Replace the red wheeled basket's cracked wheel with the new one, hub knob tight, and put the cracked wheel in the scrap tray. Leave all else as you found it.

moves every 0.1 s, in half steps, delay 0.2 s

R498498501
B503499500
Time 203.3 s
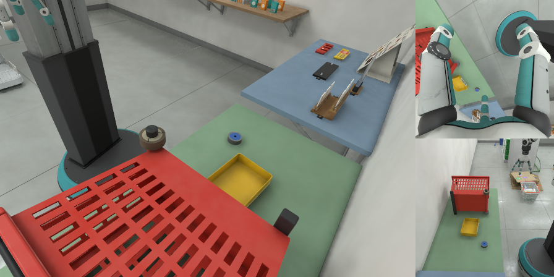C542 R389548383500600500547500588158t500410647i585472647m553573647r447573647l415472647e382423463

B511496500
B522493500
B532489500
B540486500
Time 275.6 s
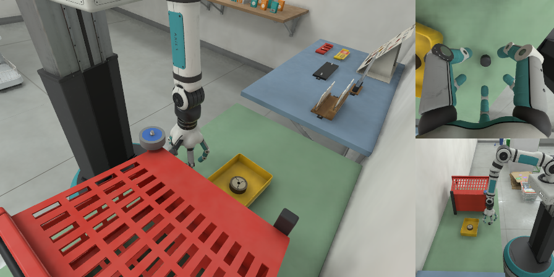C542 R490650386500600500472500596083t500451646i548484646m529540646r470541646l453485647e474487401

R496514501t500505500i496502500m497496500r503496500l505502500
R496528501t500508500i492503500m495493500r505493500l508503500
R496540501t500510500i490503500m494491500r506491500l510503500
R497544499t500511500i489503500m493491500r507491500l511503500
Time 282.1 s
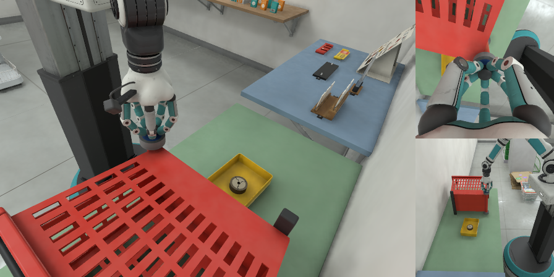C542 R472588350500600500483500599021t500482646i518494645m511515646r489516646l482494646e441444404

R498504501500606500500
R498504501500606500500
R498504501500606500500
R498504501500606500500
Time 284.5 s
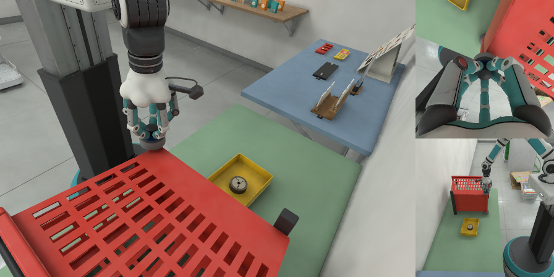C542 R472588350500600500404500472021t500482645i518494645m511515645r489515645l482494645e442445404

R498504501500606500500
R498504501500606500500
R498504501500580500500
R498504501500538500500i487507493m489482488l516507491
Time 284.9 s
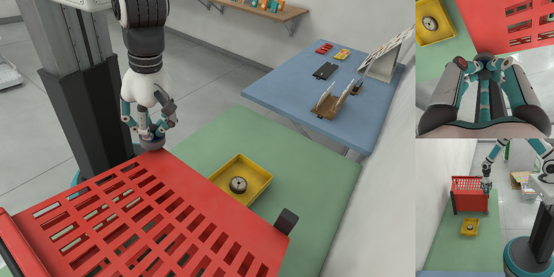C542 R472588350500600500412500547021t500482645i518494645m511515645r489515645l482494645e442445404

hold
hold
R498498501
hold
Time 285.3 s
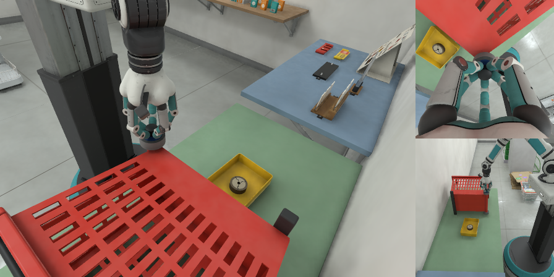C542 R472588350500600500434500575021t500482645i518495645m511515645r489515645l482494645e442445404

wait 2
R498500501499498498500t500512494i489504494m491485490r508487492l513506493
R498502501499494498500t500505498i496502498m496494497r503495497l505502498
R498500501500492500500t500499500i501500500m500500501r500501500l499500500
R498500501500490500500m501500500
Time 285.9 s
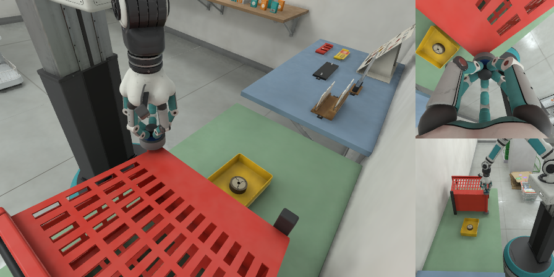C542 R472588350500600500433500575021t500482645i519494645m511515646r489515645l482494646e442444404

R498500501500482500500i501500500m501500500r500501500
R497500502500468500500t500499500i501500500m501500499l499500500
R497498502500438500500t500497500i502499500m502501499r499502500l498500500
R497496502500412500500t500496500i503499500m502502499r498502500l497499500
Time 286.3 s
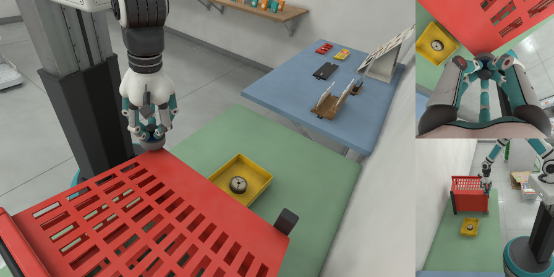C542 R472588350500600500427500568025t500480645i520494645m512517647r488517646l480493646e442444404

R498496501500398500500t500497499
R498496501500396500500t500498500m502503500r498502500l497499500
R498496501500396500500t500498501i502499501m501502501r499502500
R498496501500396500500m501502501l498500500
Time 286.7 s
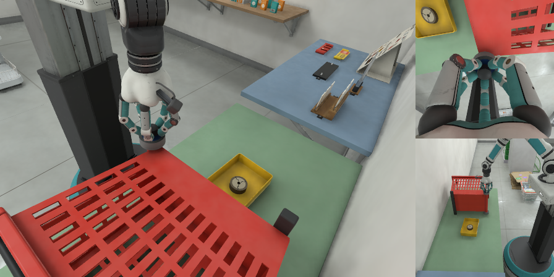C542 R472588350500600500402500517031t500476645i523493645m514519645r486519646l478493646e441444404

R498496501500394500500i502499501r499502501
R498498501500394500500
R498498501500396500500t500499500
R498498501500396500500l499500500
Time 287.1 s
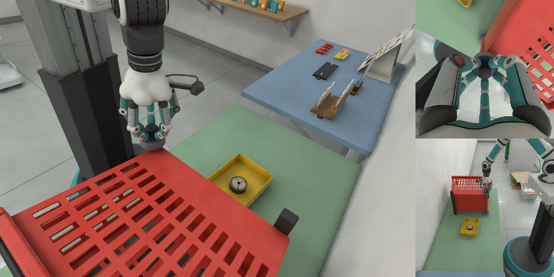C542 R472587350500600500418500443035t500474646i524493646m515521646r485521646l476492646e441444405

R498498501500396500500
R498498501500396500500
R498498501500396500500
R498498501500396500500
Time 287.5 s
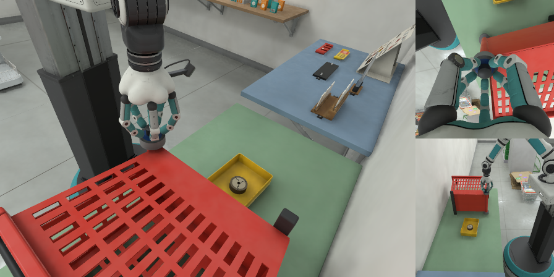C542 R472587350500600500480500402036t500473646i525492646m515521646r485521647l475492646e441444405

R499500503500396500500
R499500503500394500500
R498498501500394500500
R498498501500396500500
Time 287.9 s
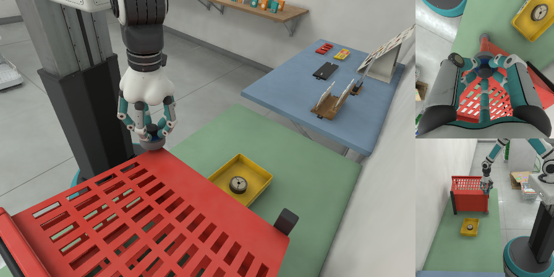C542 R472587350500600500554500416036t500473646i525492646m515521646r485521647l475492646e441444405

R498498501500396500500
R498498501500396500500
R498498501498396501500
R498498501498396501500
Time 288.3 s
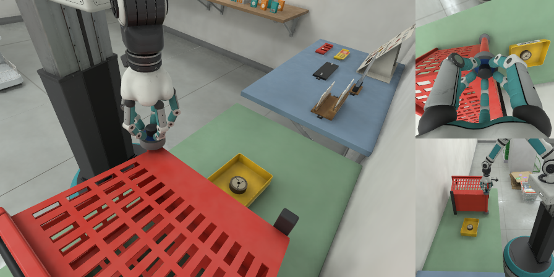C542 R472587350500600500598500478036t500473646i525492646m515521646r485521647l475492646e441444405

R499498503500396500500
R498498501500396500500
R497498502500394500500
R497498502500394500500
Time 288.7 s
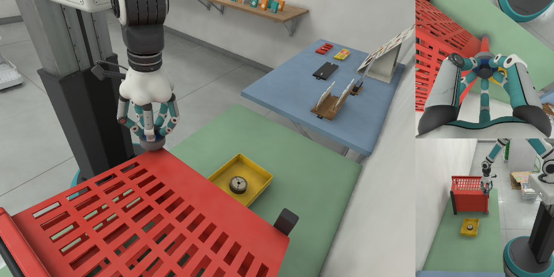C542 R472587350500600500585500552036t500473646i525492646m515521646r485521647l475492646e441444405

R498498501500396500500
R498500501500396500500
R499500503500396500500
R499498503500422500500
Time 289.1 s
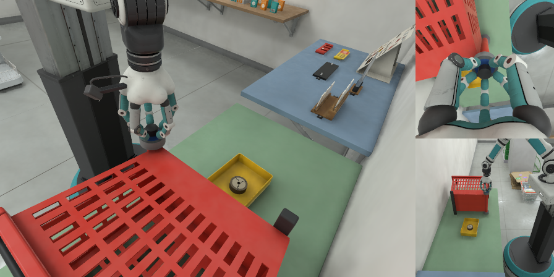C542 R472587350500600500524500597036t500473646i525492646m515521646r485521647l475492646e441444405

R498498501499464498500
hold
R498498501500500500500
hold
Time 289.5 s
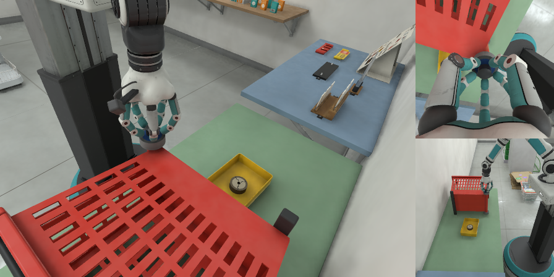C542 R472587350500600500471500596036t500473646i525492646m515521646r485521647l475492646e441444405

Rr500499499l499499500
R498498501500502500500t500503500i497501500m498497500r502496499l503500500
R497498502500506500500t500504500i496501500r503496500l504501500
R497498502500510500500t500504500i496501500m497496500
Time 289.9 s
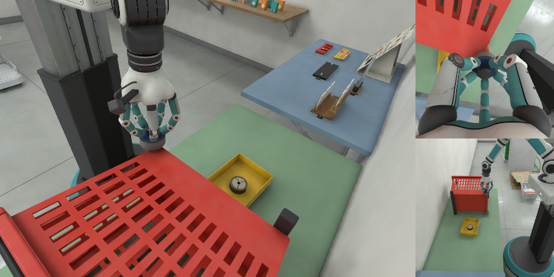C542 R472587350500600500470500596036t500473646i525492646m515521646r485521647l475492646e441444405

R498498501500510500500t500504500i495501500m497496500r503497500l504501500
R498498501500516500500t500504500i496501500r502497500l504501500
R498498501500524500500t500501500i498500499m499498499r502498499l501501500
R498498501500548500500t500505497i492503495m495493495r506492495l508503496
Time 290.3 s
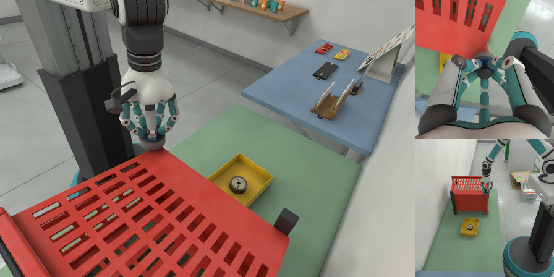C542 R472587350500600500476500597027t500478646i521493647m512517647r487518647l478493646e441444405

R498498501500580500500t500510494i485505491m490487490r510485490l515505491
R498498501499598498500t500513492i482506489m488485488r511482487l519505488
R498496501499604498500t500512493m488486489r510483488
R498496501500604500500i484506490m489486490r510483489l518504490
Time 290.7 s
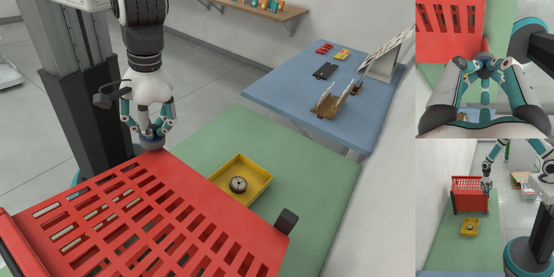C542 R472588350500600501512500599023t500480646i518494645m512515645r489517646l480494646e441444405

R500496500500604500500
R498496501500606500500r509483489
R497496499500606500500t500511494l517505490
R497496499500604500500
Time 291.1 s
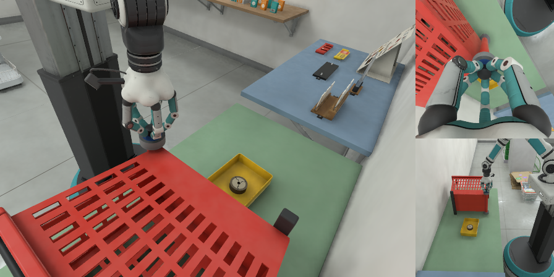C542 R472588350500600500577500563022t500481645i518494645m511515645r490516645l481494645e441444405

R498494501500604500500
R498494501500604500500
R498496501500604500500
R498496501500604500500
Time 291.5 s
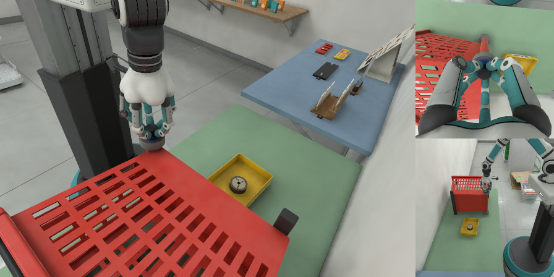C542 R472588350500600500600500491022t500481645i518494645m511515645r490516645l481494645e441444405

R498496501500606500500
R498496501500606500500i484506491m489487491r509483489
R497496502500604500500
R497496502500604500500
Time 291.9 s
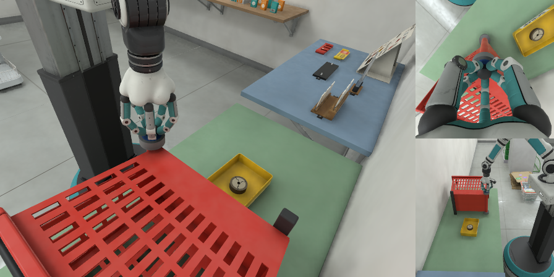C542 R472588350500600500565500424022t500481645i518494645m511515645r490516645l481494645e442444404

R497496502500604500500
R497496502500604500500
R497496502499604498500
R497496502500606500500
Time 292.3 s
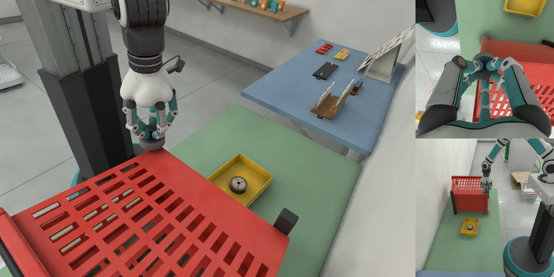C542 R472588350500600500494500400022t500481645i518494645m511515645r489516645l481494645e441444404

R498496504500606500500
R499496503500604500500
R499496503500604500500
R499496503500604500500
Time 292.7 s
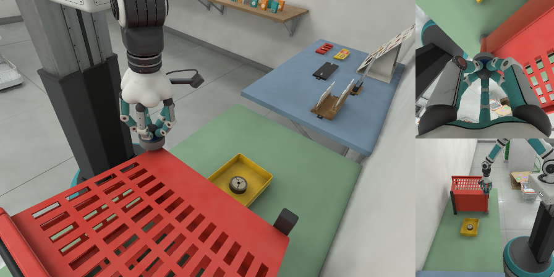C542 R472588350500600500426500433022t500481645i518494645m511515645r489516645l481494645e441444404

R499496503500604500500
R499496503500604500500
R499496503500604500500r508482489
R499496503500604500500
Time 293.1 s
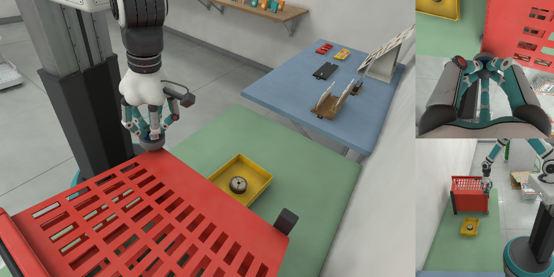C542 R472588350500600500400500503022t500481645i518494645m511515645r489516645l481494645e441444404

R499496503500592500500
R499496503500554500500
hold
hold
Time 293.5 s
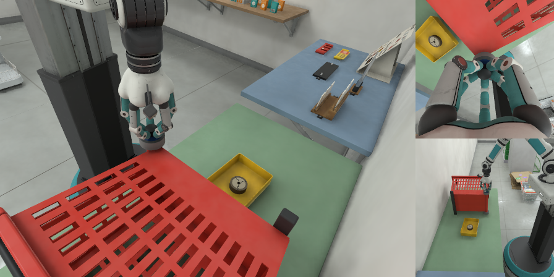C542 R472588350500600501428500570022t500481645i518494645m511515645r489516645l481493645e441444404

R501496502498496501500i486505492m490488492r508484491l516505491
R501496502500494500500t500505498i493502497m495495497r504493497l507502497
R501496502499492498500t500499500i500499500m500499500r501500500l500500501
R499496503499490498500m501500500r500500499l499500500
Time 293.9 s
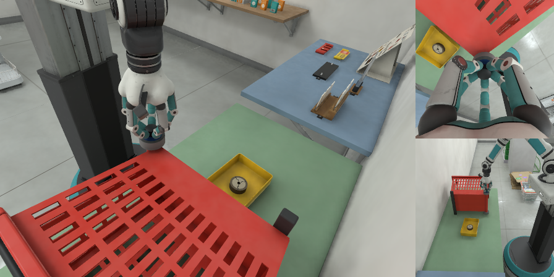C542 R472588350500600500433500575022t500481645i518495645m511515645r489516645l481493645e441444404

R499496503500480500500i501499499r500500499
R498498501500468500500t500499499i500500499m500500499r499500499l499500499
R498498501500438500500t500498499i501499499m501501499r499501499l498500499
R498498501500410500500t500496500i503499500m502502499r498503500l497499500
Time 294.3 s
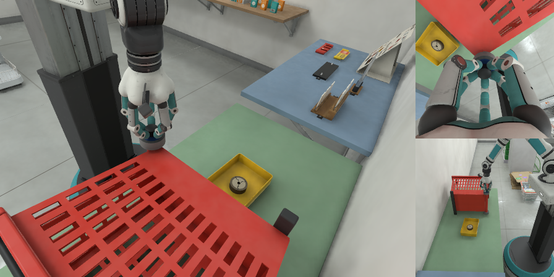C542 R472588350500600500427500568026t500479645i520494646m512517646r488517646l480493646e441444405

R498498501500398500500t500498500m502503499
R499498503500396500500m502502500
R499498503500396500500t500499501i503499501m502503501r498502501l498500501
R498498501500396500500t500498502i503499501l498500501
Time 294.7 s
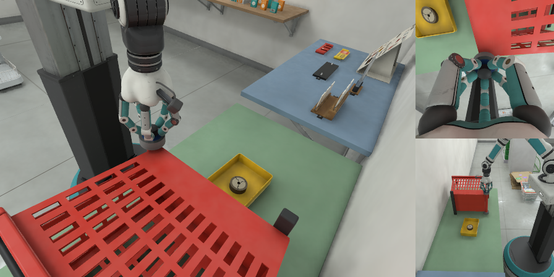C542 R472588350500600500401500517031t500476645i522493645m513518645r486519646l477492645e441444404

R498498501500396500500m502502501r499502500
R497498502500396500500t500498501m501502501l498500500
R497498502500396500500r499501500
R498498501500396500500
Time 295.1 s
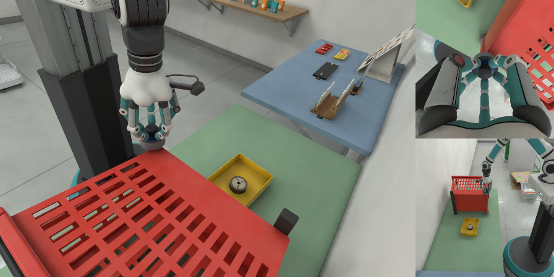C542 R472588350500600500417500444036t500474647i525492646m515521646r485521646l476492646e441444405

R498498501500394500500
R498498501500394500500
R498498501500396500500
R498498501500396500500
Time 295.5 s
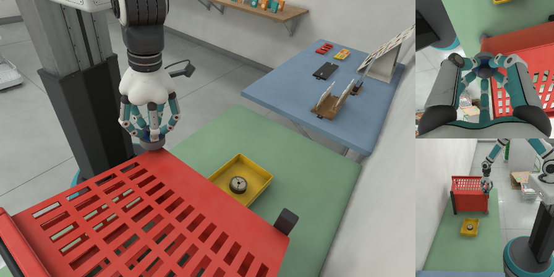C542 R472588350500600500480500402038t500473647i525492646m516522646r484522646l474492646e441444405

R498498501500396500500
R498498501500396500500
R498498501500396500500
R498500501500396500500
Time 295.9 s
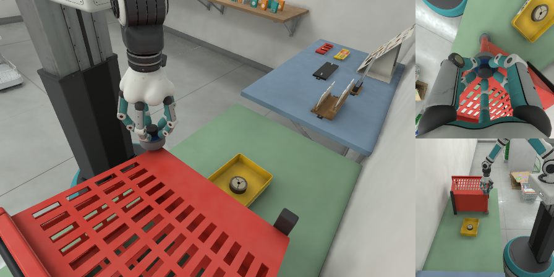C542 R472588350500600500554500416038t500473647i525492646m516522646r484522646l474492646e441444405

R498500501500396500500
R499498503500394500500
R499498503500394500500
R498498501500396500500
